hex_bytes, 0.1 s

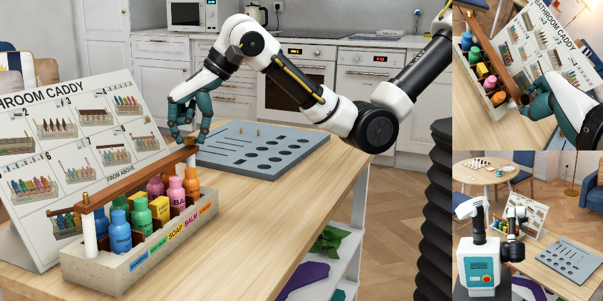R -74 269 884, 0 100 -2, -100 0 -3, 15, tips 17 26 125, 15 67 126, 7 45 69, -10 42 61, -21 41 56. Base. Camera 429, 0 32 95, 100 1 0

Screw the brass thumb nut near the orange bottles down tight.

800800800800800800CF77BE80A80083D7F6800800800800800800800800800800800800800
